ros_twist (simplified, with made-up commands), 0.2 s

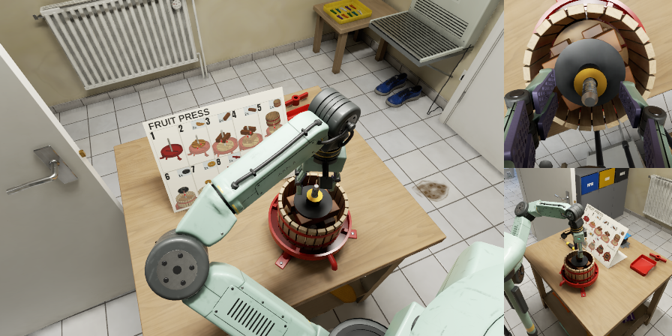R 488 -274 234, 4 -4 -100, -80 -60 0, 64. Base. Camera 312 127 857, 42 -44 -80, -76 -65 -4

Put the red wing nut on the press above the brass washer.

twist: {linear: {x: 0.122, y: -0.029, z: 0.121}, angular: {x: -0.47, y: -0.38, z: 0.76}}
gripper: {position: 0.064}
cmd_vel: {linear: {x: 0.000, y: 0.000}, angular: {z: 0.00}}
